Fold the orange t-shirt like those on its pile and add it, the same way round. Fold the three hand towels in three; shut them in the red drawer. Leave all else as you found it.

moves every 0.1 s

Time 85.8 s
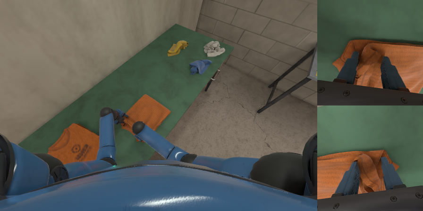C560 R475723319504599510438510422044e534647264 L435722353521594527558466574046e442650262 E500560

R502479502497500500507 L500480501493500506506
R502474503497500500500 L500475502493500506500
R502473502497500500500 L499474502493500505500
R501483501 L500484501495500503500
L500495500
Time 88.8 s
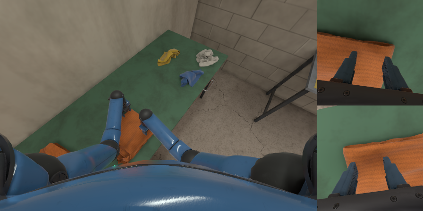C560 R481715327497600497438496421052e534647268 L439715361501600502562498579052e442645279 E500560

R509506510497500503500 L507506511494500504500
R509506511497500502500 L507505512494500505500
R509506513497500502500 L508506514494500505500
R510507513497500503500 L508506514495500504500
R507505508498500502500 L505504509
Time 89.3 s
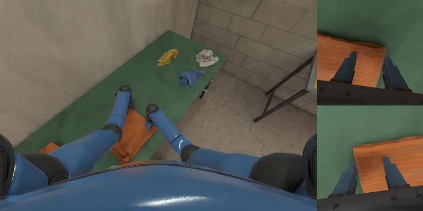C560 R486718333493599491439489422052e535645274 L444718368493599491562511578052e446638296 E500560

L502501503499500501500
hold
hold
hold
hold
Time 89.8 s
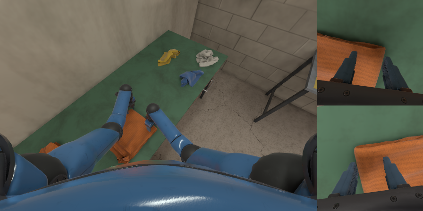C560 R487718334493599491439488422052e535645275 L444718369493599491561512578052e446637298 E500560

R501505500 L502505499
R501510500 L504510498
R501512499 L505512498
R501512498 L505511498
R501512498 L505511497
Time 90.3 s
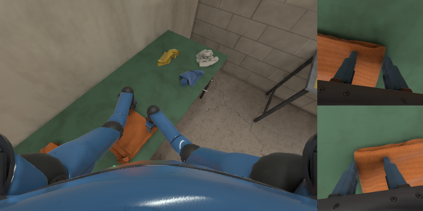C560 R487724333493599491439488422052e535645275 L446724368492599490561512578052e447636299 E500560

R501511499 L504511497
R501509499 L502509499
R500507499 L501507500
R500506500 L500506500
R500505500 L500506500
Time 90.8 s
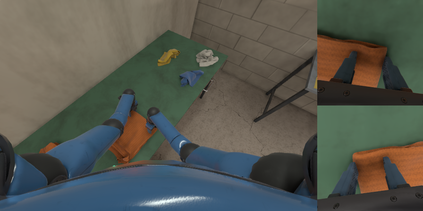C560 R487728333493599491439488422052e534645276 L447728367492599491561512578052e447635301 E500560

R500503500
R500503499499500500491 L500501500500500500490
R499503498 L499501499500500500490
R499503498499500500490 L498502498500500500490
R498503497 L498502497499500500500
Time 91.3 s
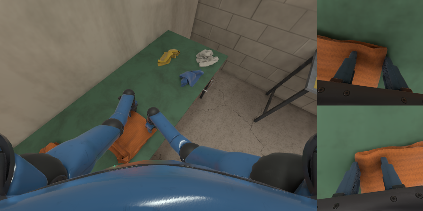C560 R487728333493599491439488422043e534645276 L446729367492599491561512578047e447634301 E500560

R498502496499500501490 L498501497
R498502496499500501490 L498501497499500500490
R498503496498500500493 L497502497499500501490
R498503496 L497502497500500501491
R499503496499500501493 L498502497499500500490
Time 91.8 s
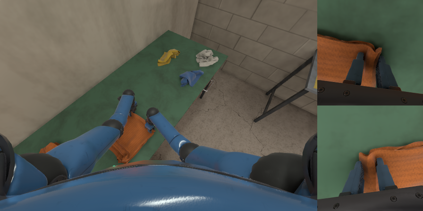C560 R485728332492599490439487422028e533644276 L445729366491599490561514578028e447635301 E500560

R498503496 L498502497499500500494
R499503497499500500492 L498503498500500500490
R499503496498500500500 L497503498500500500500
R498503496498500500491 L497503497499500500490
R499503497499500500491 L498503498499500500490
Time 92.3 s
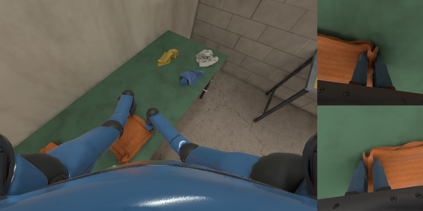C560 R484728331490599488439485422015e533645276 L444728365491599488561515578016e447635300 E500560

R500504498500500500492 L499503499500500500500
hold
R501503498499500499493 L499503499500500500492
R501503498499500499493
R501504498499500500493 L498503499500500500493
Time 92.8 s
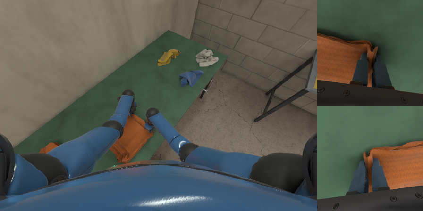C560 R484728331490599488439485422013e534645276 L445728365491599488561515578014e447636300 E500560

L499503499500500500493
L499503499500500500493
R501504498500500499500
hold
hold
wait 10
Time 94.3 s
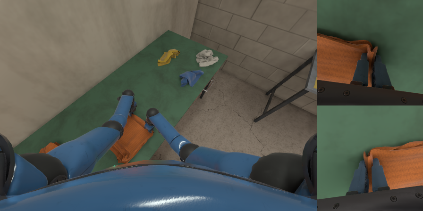C560 R484728331490599489439485422013e534645276 L445728365491599488561515578013e447636300 E500560

R501499498501500497500 L498499500502500498500
R501494498504500496500 L498494500504500496500
R501490498505500495500 L498490499505500496500
R501487499505500495500 L499486499506500496500
R501485500505500495500 L500484500506500496500
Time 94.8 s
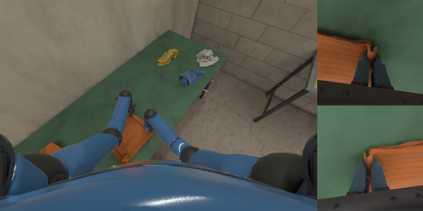C560 R485724330496600495438494422012e535646272 L444724364496600495562506578012e445641291 E500560

R501483500506500496500 L500483501506500496500
R501480501506500495500 L501481501506500495500
R501478501507500494500 L501478501507500494500
R501476502507500494500 L501475502507500494500
R502474502507500494500 L501473502507500494500
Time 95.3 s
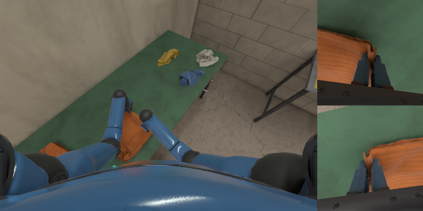C560 R485713331506600508438510422012e535647267 L445713365506600508562490578012e444645281 E500560

R502471502507500494500 L502471502507500494500
R502470502507500494500 L502470503507500495500
R503470503507500494500 L502470503507500495500
R503470504507500494500 L503470504508500494500
R503470504508500494500 L504471504508500494500
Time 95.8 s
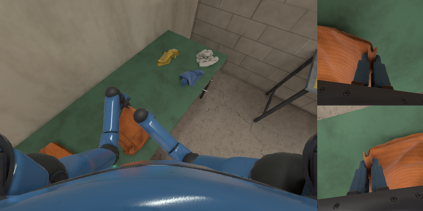C560 R486696332516596521440526424012e535647265 L446696366517596521560473575011e443647274 E500560

R504469505508500494500 L504470506508500494500
R506469507508500493500 L505469507508500493500
R507469508508500493500 L507468508508500493500
R507468510508501493500 L507468510508500494500
R508468510508500493500 L508469511508500494500
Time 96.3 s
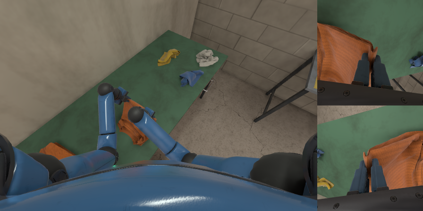C560 R490679336527590535445545430011e532647266 L449679370527589535556455570011e442647273 E500560

R509469510508500493500 L508469511508500493500
R509469511509500494500 L508469510508500493500
R508469511508500494500 L509469511508500494500
R509470511507500494500 L509469511508500494500
R510470512508501494500 L509470512508500494500
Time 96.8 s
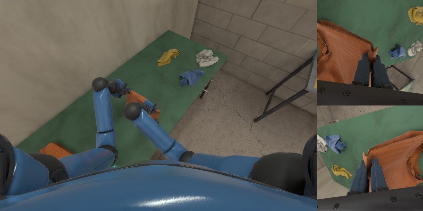C560 R494662342537580548451560437011e530646268 L454662376538580547549439562011e441647276 E500560

R510470512508501494500 L510470513508500494500
R510470512507500494500 L510470513507500494500
R510472513507500494500 L510471513507500494500
R510473512508500494500 L510473512508500494500
R510474511508500494500 L509474511508500495500
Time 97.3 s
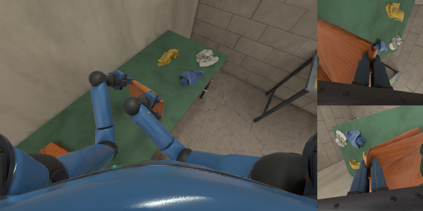C560 R500646349545568558458573447011e527644270 L459646383546568558542426553011e441645280 E500560

R509475511507500495500 L509475511507500495500
R508477511505500496500 L509476511505500496500
R508478510505500496500 L508478510505500496500
R508478510505500496500 L508479510505500496500
R508479510505500496500 L508480510505500496500
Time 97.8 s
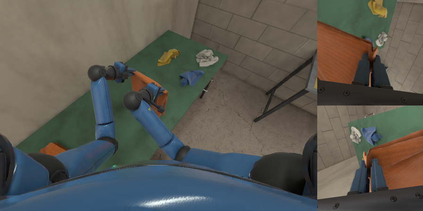C560 R504634355550558564464581454010e525643273 L464634389551558564536418545011e441643285 E500560

R508480510505501496500 L507480510505500497500
R508482509505501496500 L507481509505500497500
R507484508504500496500 L507483508504500497500
R504490504503500498500 L504490505503500497500
R502496501 L501496501
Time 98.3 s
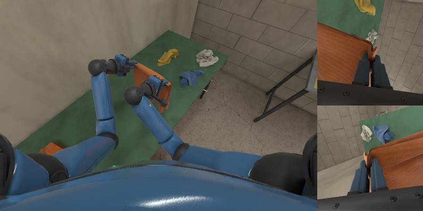C560 R508625360554550568469587461010e524642275 L468625394554550568531413539011e441642289 E500560

hold
hold
hold
hold
hold
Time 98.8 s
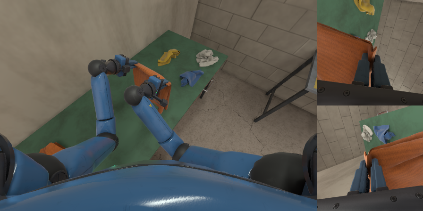C560 R508625360554550568469587461010e524642275 L467625394554549568531413539011e441642289 E500560

hold
hold
hold
hold
hold
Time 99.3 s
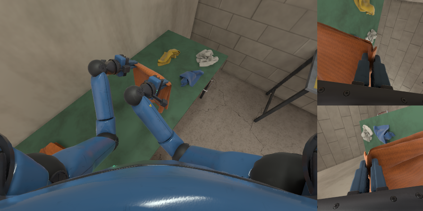C560 R508625360554550568469587461010e524642275 L467625394554550568531413539011e441642288 E500560

hold
hold
hold
hold
hold
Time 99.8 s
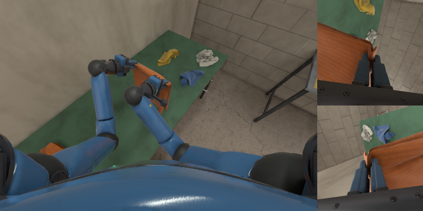C560 R508625360554550568469587461010e524642275 L467625394554550568531413539011e441642288 E500560

hold
hold
B500501504
B500503512
B499505521
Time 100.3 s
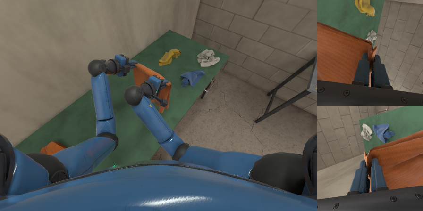C560 R508625360554550568469587461010e523642275 L467625394554550568531413539011e440642288 E500560

B498507530
R497499499 B498510538
B498512545
B498513553
B497514560
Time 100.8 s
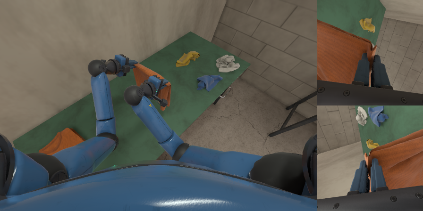C560 R508625360554550568469587461010e524642275 L467625394554550568531413539011e441642288 E500560

B497516565
B497517569
B496518573
L499499499500499500500 B496519577
B496519580
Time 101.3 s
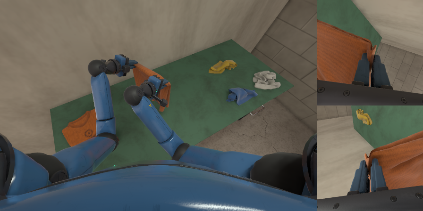C560 R508625360554550568469587461010e524642275 L467625394554550568531413539011e441642288 E500560

B496520582
B495520581
B495520580
B496519579
B496518577
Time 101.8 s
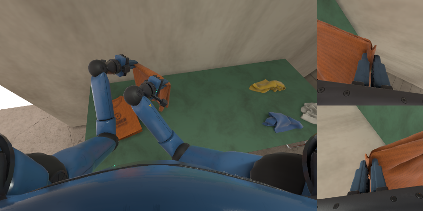C560 R508625360554550568469587461010e524642275 L468625394554550568531413539011e442642288 E500560

B496517573
B497517568
B497516563
B497514557
B498512551
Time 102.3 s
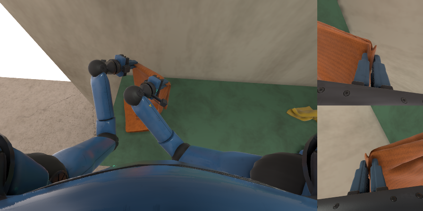C560 R508625360554550568469587461010e525642275 L468625394554550568531413539011e442642288 E500560

B499510544
B498509535
B499507527
B499505519
B500502510
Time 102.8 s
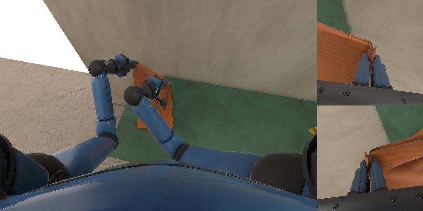C560 R508625360554550568469587461010e525642275 L468625394554550568531413539011e442642288 E500560

hold
hold
hold
hold
hold
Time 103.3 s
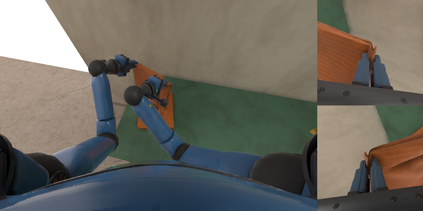C560 R508625360554550568469587461010e524642275 L467625394554550568531413539011e441642288 E500560

hold
hold
hold
hold
hold
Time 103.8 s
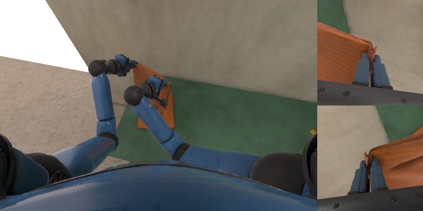C560 R508625360554550568469587461010e524642275 L467625394554550568531413539011e441642288 E500560

hold
hold
hold
hold
hold
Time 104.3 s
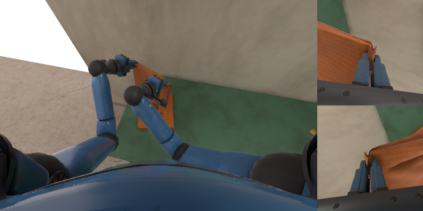C560 R508625360554550568469587461010e524642275 L467625394554550568531413539011e441642288 E500560

hold
R501500501500501500500 L500500501500501500500
R501500503 L500500502500502500500
R501500507499500500500 L499501504499500500500
R502501510499498500500 L498501505499497501500
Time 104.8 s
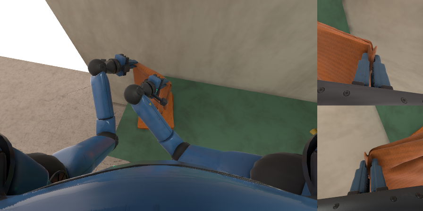C560 R508625362554550567468586461010e524641276 L467625395554550567531413539011e441641290 E500560

R504501514499496500500 L498501508499496501500
R505502517499495501500 L499501510499495500500
R505502520499494501500 L499501511499493500500
R505502523499492501500 L498502512499492501500
R505502526499492501500 L497503514499492501500
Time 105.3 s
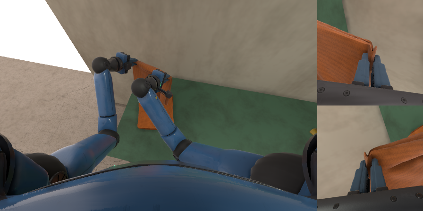C560 R511627372546552571472585456010e526641280 L466627400546552572528415544011e442640292 E500560

R505502529499491501500 L497503516499492501500
R505503531499490501500 L498503516499491501500
R506503533499490500500 L498502517499490501500
R506503534499490500500 L498503517498489501500
R506503534498490501500 L498503517498489501500
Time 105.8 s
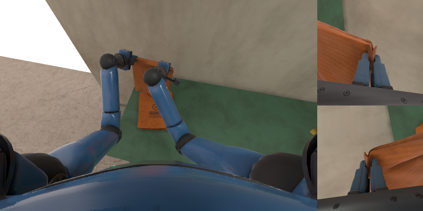C560 R514629389533555577479584449010e530639286 L465629410532555577521416551010e445638296 E500560

R505503535498489501500 L499503517498490500500
R504503535498489501500 L499503517498490500500
R504503535499490501500 L499503517498490501500
R504502534499490501500 L499503517498490501500
R504502532498490500500 L500503515498490500500
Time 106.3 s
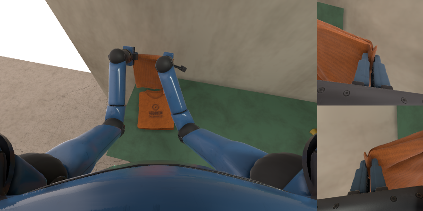C560 R517631408517558579488581443009e533635297 L465631419517558579512419557010e449634302 E500560

R503502530498491500500 L500503514499491500500
R502502528499492500500 L501502513499492500500
R502502525499492500500 L500501512498492500500
R502501522499493500500 L500501510499493500500
R501501519499494500500 L501501508499494500500
